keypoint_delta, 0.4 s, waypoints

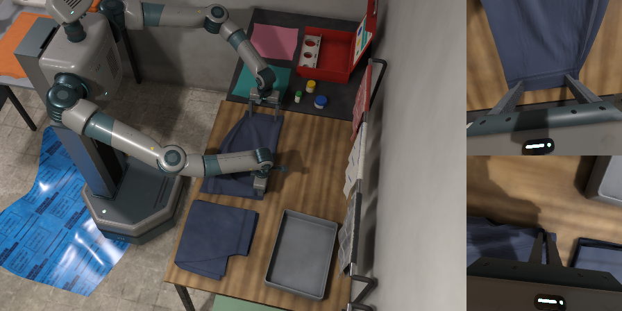R 82 1616 862, 1 100 0, -22 0 -97, 9. L 106 1617 1270, 0 100 -1, -98 0 22, 108. Base. Camera 2436, -2 84 54, 100 2 0

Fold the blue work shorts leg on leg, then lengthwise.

R500502500500501495502501504 L500502500500500501500500501
